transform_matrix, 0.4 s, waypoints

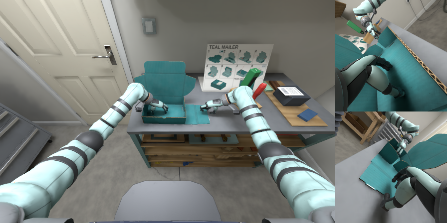R 534 -231 18, 3 17 -98, 19 97 18, 23, tips 14 15 90, 13 64 92, 5 36 62. L 535 52 14, 2 -1 -100, -14 99 -1, 65, tips 13 -1 104, 18 -78 105, 3 -79 105. Base. Head 0 46. Camera 113 0 544, 63 0 -78, 0 -100 0
right matrix: -0.982 0.188 0.034 0.534 0.191 0.966 0.172 -0.231 -0.001 0.176 -0.984 0.018; gripper: 0.023; thumb: 0.014 0.015 0.090; index: 0.013 0.064 0.092; middle: 0.005 0.036 0.062
left matrix: -0.990 -0.143 0.020 0.535 -0.143 0.990 -0.005 0.052 -0.019 -0.008 -1.000 0.014; gripper: 0.065; thumb: 0.013 -0.001 0.104; index: 0.018 -0.078 0.105; middle: 0.003 -0.079 0.105
base: 0.000 0.000 0.000
head: 0.001 0.803

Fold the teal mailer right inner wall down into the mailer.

right matrix: -0.980 0.194 0.034 0.536 0.197 0.965 0.172 -0.232 0.000 0.175 -0.985 0.014; gripper: 0.025; thumb: 0.014 0.013 0.090; index: 0.013 0.066 0.092
left matrix: -0.989 -0.147 0.009 0.534 -0.147 0.989 0.005 0.053 -0.010 0.004 -1.000 0.001; gripper: 0.071; thumb: 0.017 -0.001 0.105; index: 0.018 -0.079 0.105; middle: 0.001 -0.090 0.105
head: 0.003 0.803
